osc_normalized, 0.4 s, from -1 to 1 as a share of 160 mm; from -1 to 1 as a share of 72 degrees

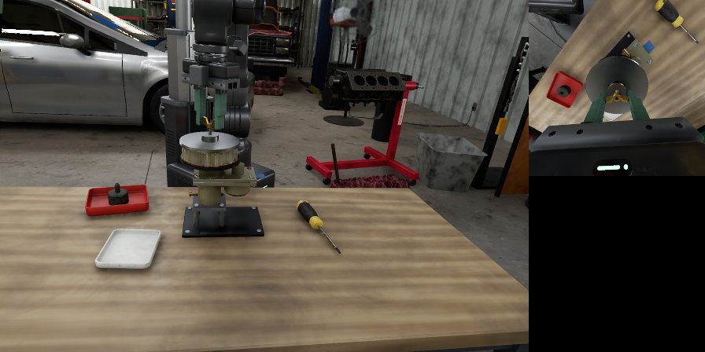R 316 -334 244, 0 0 -100, 99 12 0, 39. Base. Camera 863 -846 439, -56 73 -39, 77 63 7

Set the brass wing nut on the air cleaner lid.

[0.000, 0.001, -0.061, 0.000, 0.000, 0.000, 0.48, 0.000, 0.000, 0.000]
